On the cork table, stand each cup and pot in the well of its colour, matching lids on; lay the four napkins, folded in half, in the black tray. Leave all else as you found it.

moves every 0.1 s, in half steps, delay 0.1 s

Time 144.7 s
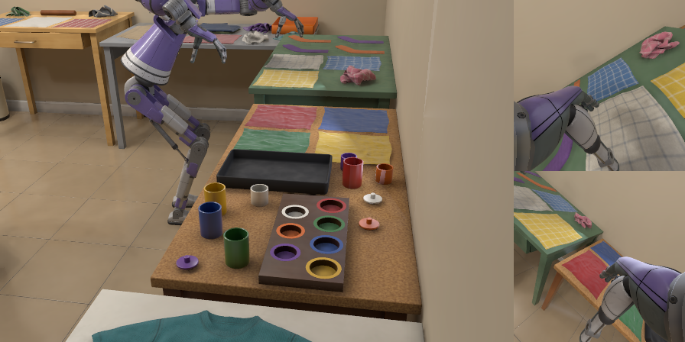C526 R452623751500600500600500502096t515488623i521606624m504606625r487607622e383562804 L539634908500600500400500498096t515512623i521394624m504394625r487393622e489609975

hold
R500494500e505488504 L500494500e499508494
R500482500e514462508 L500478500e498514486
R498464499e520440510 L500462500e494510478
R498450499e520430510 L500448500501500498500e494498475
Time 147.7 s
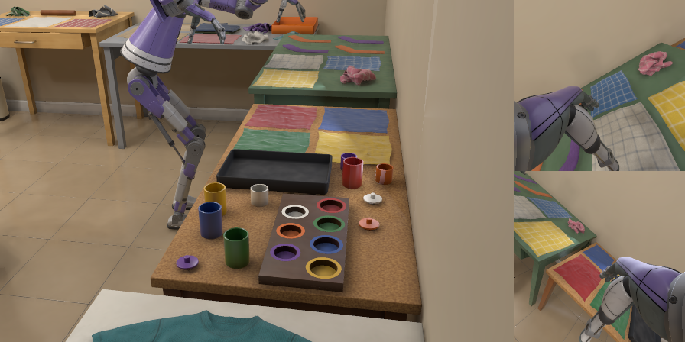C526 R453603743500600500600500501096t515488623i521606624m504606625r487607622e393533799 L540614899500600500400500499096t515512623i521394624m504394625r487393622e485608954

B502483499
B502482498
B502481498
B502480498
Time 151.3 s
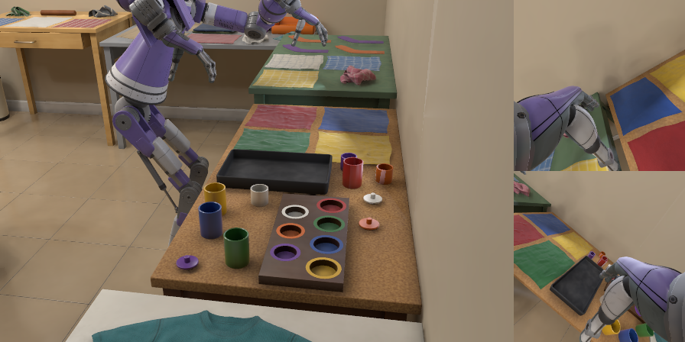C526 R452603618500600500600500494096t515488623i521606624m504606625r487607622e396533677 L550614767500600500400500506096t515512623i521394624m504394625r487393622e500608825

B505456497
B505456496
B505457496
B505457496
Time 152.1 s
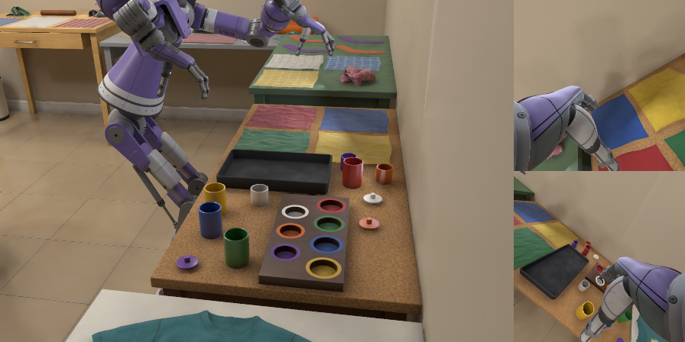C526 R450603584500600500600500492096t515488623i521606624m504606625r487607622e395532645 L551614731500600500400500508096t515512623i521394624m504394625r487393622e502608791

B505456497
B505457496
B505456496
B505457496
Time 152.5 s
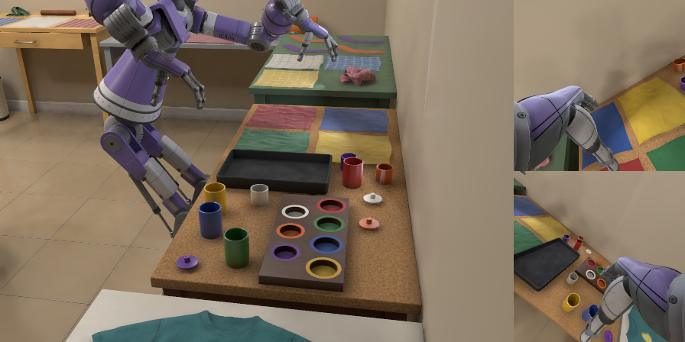C526 R449603565500600500600500491096t515488623i521606624m504606625r487607622e395532627 L551614711500600500400500509096t515512623i521394624m504394625r487393622e503608771

B505457496
B505458496
B504457497
B504458497
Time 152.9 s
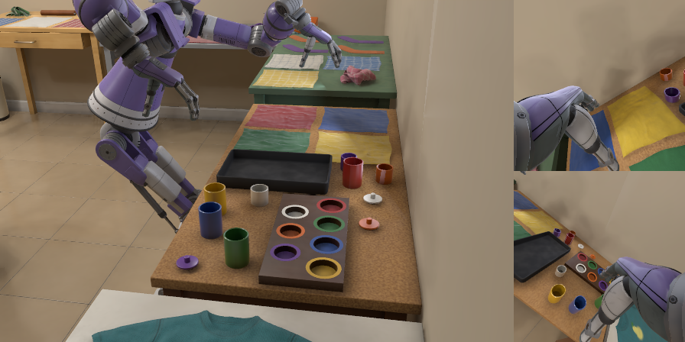C526 R447603547500600500599500490096t515488623i521606624m504606625r487607622e394533609 L551614691500600500401500510096t515512623i521394624m504394625r487393622e504608753

B505459496
B505459496
B505459496
B504459497
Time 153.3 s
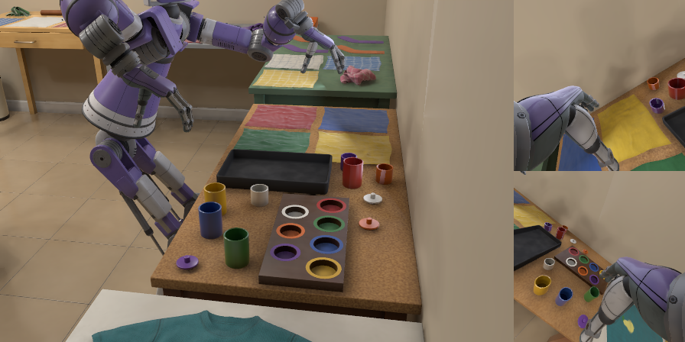C526 R445603529500600500599500489096t515488623i521606624m504606625r487607622e393533592 L551614673500600500401500511096t515512623i521394624m504394625r487393622e504608734

B504460497
B504461497
B505462496
B505462496
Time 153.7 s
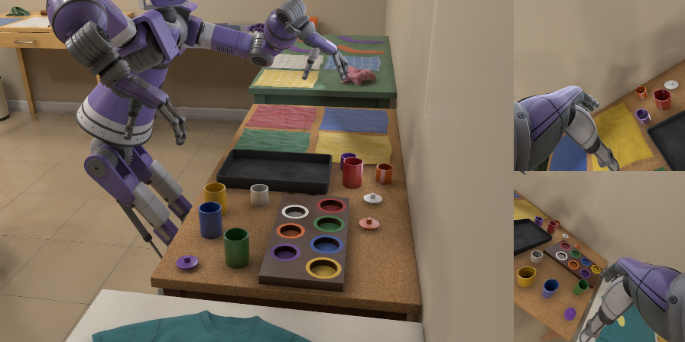C526 R444603512500600500599500488096t515488623i521606624m504606625r487607622e392533575 L551614654500600500401500512096t515512623i521394624m504394625r487393622e504608717

B504462497
B504463497
B504464497
B504465497
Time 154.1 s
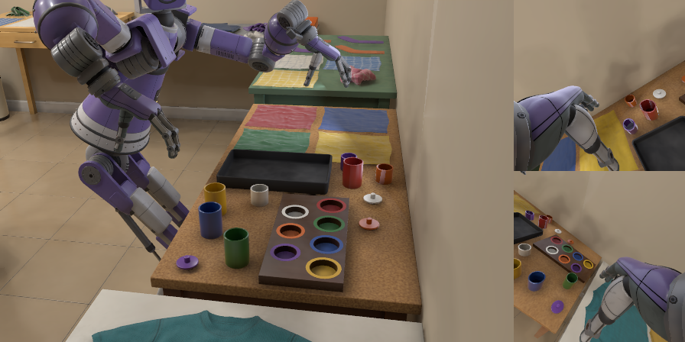C526 R442603494500600500599500487096t515488623i521606624m504606625r487607622e390533556 L550614635500600500401500513096t515512623i521394624m504394625r487393622e505608696

B504465497
B504466497
B504467497
B503468497
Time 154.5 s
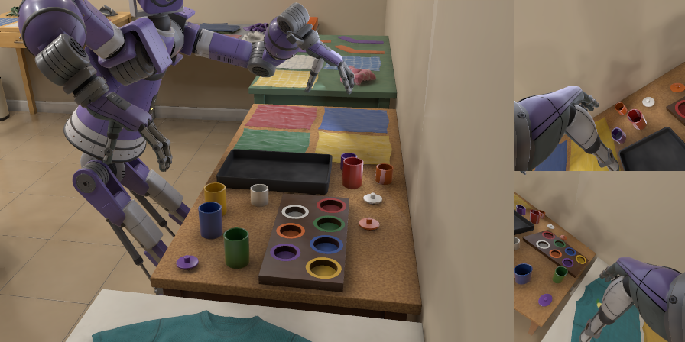C526 R440603481500600500599500486096t515488623i521606624m504606625r487607622e389532546 L550614622500600500401500514096t515512623i521394624m504394625r487393622e505608685

B503469497
B503470498
B504471498
B504472498
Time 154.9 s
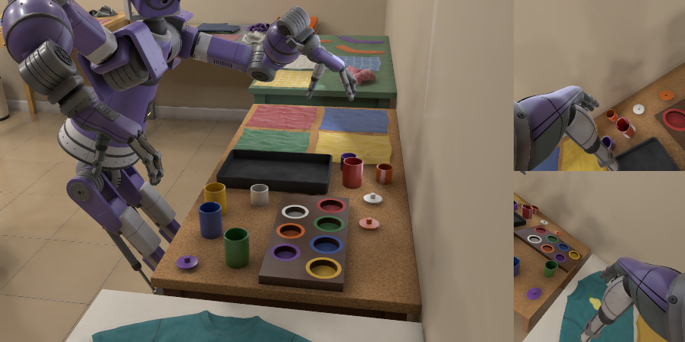C526 R438603468500600500599500485096t515488623i521606624m504606625r487607622e388533533 L549614608500600500401500515096t515512623i521394624m504394625r487393622e504608671

B503473497
B503473498
B503474498
B503476498
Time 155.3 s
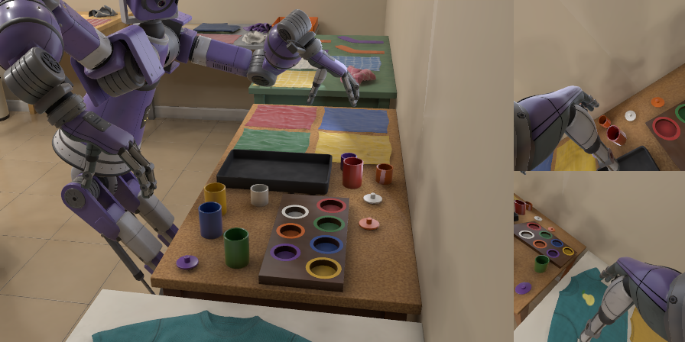C526 R437603456500600500599500485096t515488623i521606624m504606625r487607622e387533522 L549614596500600500401500516096t515512623i521394624m504394625r487393622e504608659

B502477498
B502478498
B502479498
B503480498
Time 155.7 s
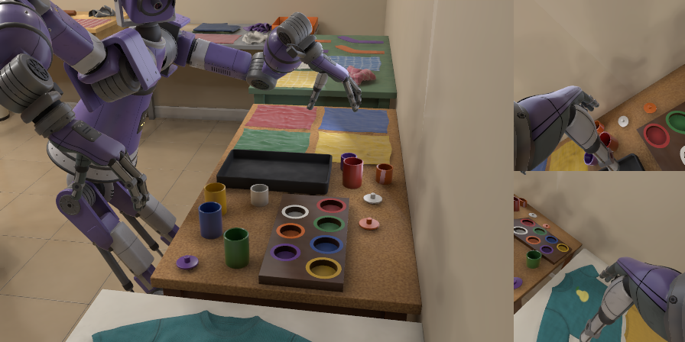C526 R435603445500600500599500484096t515488623i521606624m504606625r487607622e386533510 L548614584500600500401500516096t515512623i521394624m504394625r487393622e504608647

B502481498
B502483499
B502484499
B502485499
